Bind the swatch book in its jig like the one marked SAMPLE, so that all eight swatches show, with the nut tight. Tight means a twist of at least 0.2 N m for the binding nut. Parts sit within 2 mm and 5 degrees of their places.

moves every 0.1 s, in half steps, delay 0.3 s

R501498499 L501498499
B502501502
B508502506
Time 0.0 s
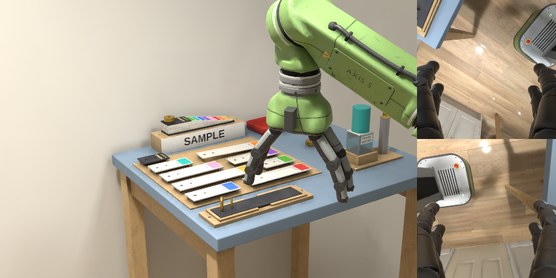C519 R622594501494600497463501593126t518426647i518574647m482574647r482426647e682561461 L532594464502600508589502454126t518574647i518426647m482426647r482574647e590560417

B517504511
B525506517
B533508523
B540510529
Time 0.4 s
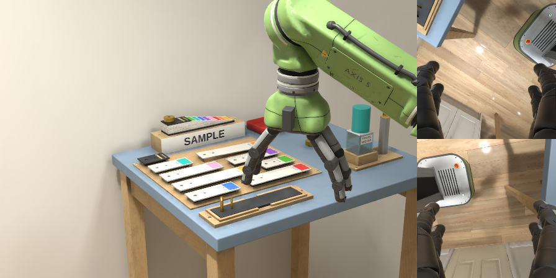C519 R620593502494600497462500593126t518426647i518574647m482574647r482426647e681561462 L531593463502600508589502455126t518574647i518426647m482426647r482574647e589560418

R497502503 B546512533
B550514536
B554515539
B557516541
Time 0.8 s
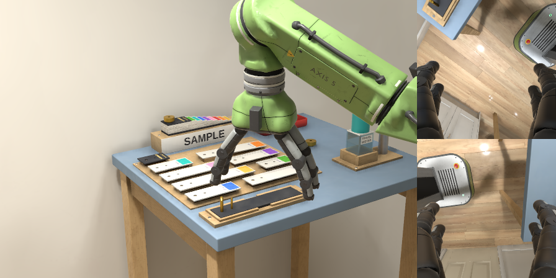C519 R603594510494600496456501590126t518426647i518574647m482574647r482426647e669561473 L517594465501600508592502461126t518574647i518426647m482426647r482574647e580560423

B559517542
R500500500 B560517542
B559516542
B556515541
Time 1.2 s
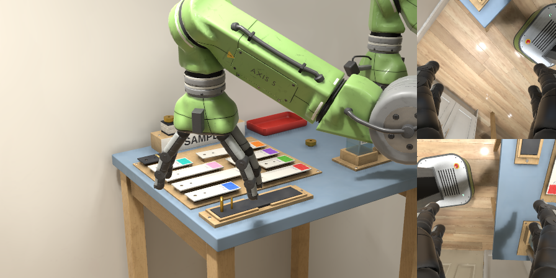C519 R575594520495600496446501584126t518426647i518574647m482574647r482426647e645561490 L495594466500600508596502472126t518574647i518426647m482426647r482574647e562560431

B553514538
B548513534
B543512531
B537510527
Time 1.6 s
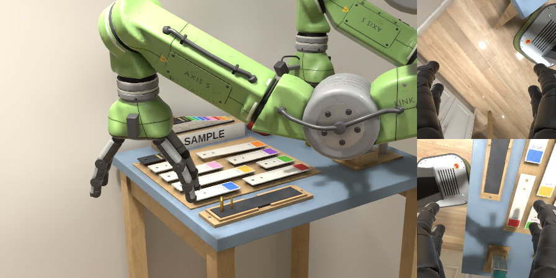C519 R547594527496600495437501578126t518426647i518574647m482574647r482426647e618561506 L473594464500600508598502482126t518574647i518426647m482426647r482574647e543560437

B530507521
B521505515
B513503509
hold
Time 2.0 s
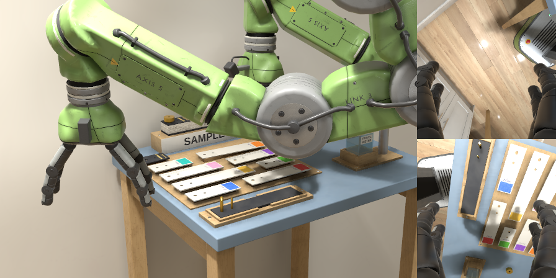C519 R524594529496600495430501571126t518426647i518574647m482574647r482426647e596561516 L456594460499600508600502492126t518574647i518426647m482426647r482574647e528559440

L508496499
hold
hold
hold
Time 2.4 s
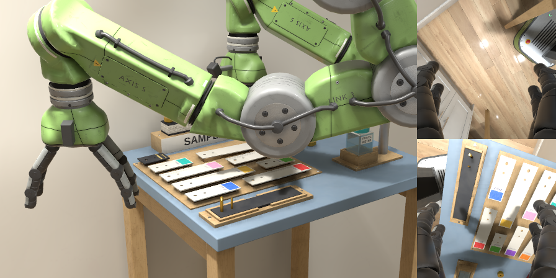C519 R516594530496600495428501569126t518426647i518574647m482574647r482426647e588561519 L450594459499600508600502495126t518574647i518426647m482426647r482574647e523559441

hold
E489505
E464519
R506498498 E432536
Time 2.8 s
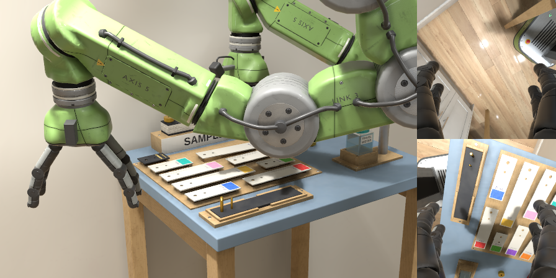C519 R516594530496600495428501569126t518426647i518574647m482574647r482426647e588561519 L451594459499600508600502495126t518574647i518426647m482426647r482574647e523560441

E407549
E400552
E416543
hold
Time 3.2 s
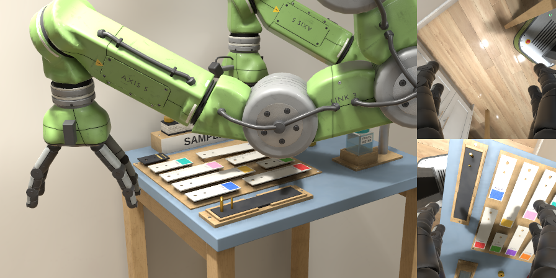C519 R516594530496600495428501569126t518426647i518574647m482574647r482426647e588561519 L451594459498600508600502495126t518574647i518426647m482426647r482574647e523560441

hold
hold
hold
hold
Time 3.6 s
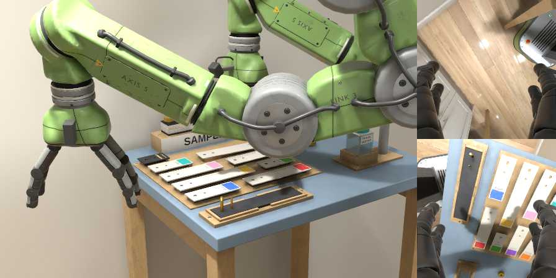C519 R516594530496600495428501569126t518426647i518574647m482574647r482426647e588561519 L451594459498600508600502495126t518574647i518426647m482426647r482574647e522560441

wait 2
R496506505502474501500t500504500i500496500m500496500r500504500 L499498502
R491512508503448500500t500509500i500491500m500491500r500509500 L497498503
R489514509503436500500t500512500i500489500m500489500r500511500 L496498505
R489514509503436500500t500510500i500489500m500489500r500511500 L496498505
